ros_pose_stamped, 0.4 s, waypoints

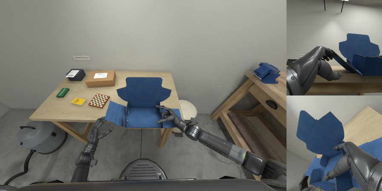R 390 -103 944, 8 100 -5, 100 -8 -2, 96, tips 16 -12 123, 23 101 126, 7 105 126, -10 40 66, -22 39 60. L 347 212 898, 72 -67 -19, -47 -26 -85, 60, tips 15 -9 125, 21 -84 125, 4 -85 125, -12 -85 122, -27 -87 109. Base. Head -1 48. Camera 66 -2 1481, 67 -1 -74, -2 -100 0
right_pose: {position: {x: 0.3895, y: -0.1028, z: 0.9441}, orientation: {x: -0.537, y: -0.486, z: -0.502, w: 0.472}}
right_gripper: {position: 0.0960}
right_thumb: {thumb_x: 0.0159, thumb_y: -0.0120, thumb_z: 0.1231}
right_index: {index_x: 0.0232, index_y: 0.1013, index_z: 0.1257}
right_middle: {middle_x: 0.0072, middle_y: 0.1046, middle_z: 0.1257}
right_ring: {ring_x: -0.0103, ring_y: 0.0398, ring_z: 0.0656}
right_little: {little_x: -0.0216, little_y: 0.0390, little_z: 0.0596}
left_pose: {position: {x: 0.3474, y: 0.2124, z: 0.8982}, orientation: {x: -0.482, y: 0.603, z: -0.629, w: 0.092}}
left_gripper: {position: 0.0600}
left_thumb: {thumb_x: 0.0153, thumb_y: -0.0095, thumb_z: 0.1247}
left_index: {index_x: 0.0210, index_y: -0.0844, index_z: 0.1253}
left_middle: {middle_x: 0.0039, middle_y: -0.0845, middle_z: 0.1254}
left_ring: {ring_x: -0.0125, ring_y: -0.0853, ring_z: 0.1218}
left_little: {little_x: -0.0274, little_y: -0.0870, little_z: 0.1092}
base: {forward: 0.0000, left: 0.0000, turn_left: 0.000}
head: {pan: -0.018, tilt: 0.837}

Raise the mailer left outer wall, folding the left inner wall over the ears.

right_pose: {position: {x: 0.3987, y: -0.1013, z: 0.9380}, orientation: {x: -0.525, y: -0.503, z: -0.513, w: 0.457}}
right_thumb: {thumb_x: 0.0148, thumb_y: -0.0122, thumb_z: 0.1235}
right_index: {index_x: 0.0236, index_y: 0.1055, index_z: 0.1240}
right_middle: {middle_x: 0.0019, middle_y: 0.1087, middle_z: 0.1246}
right_ring: {ring_x: -0.0104, ring_y: 0.0398, ring_z: 0.0656}
right_little: {little_x: -0.0209, little_y: 0.0390, little_z: 0.0588}
left_pose: {position: {x: 0.3474, y: 0.2123, z: 0.8983}, orientation: {x: -0.483, y: 0.603, z: -0.629, w: 0.092}}
left_gripper: {position: 0.0604}
left_thumb: {thumb_x: 0.0154, thumb_y: -0.0093, thumb_z: 0.1247}
left_index: {index_x: 0.0207, index_y: -0.0842, index_z: 0.1260}
left_middle: {middle_x: 0.0039, middle_y: -0.0848, middle_z: 0.1255}
left_ring: {ring_x: -0.0125, ring_y: -0.0852, ring_z: 0.1218}
base: {forward: 0.0001, left: 0.0000, turn_left: 0.000}
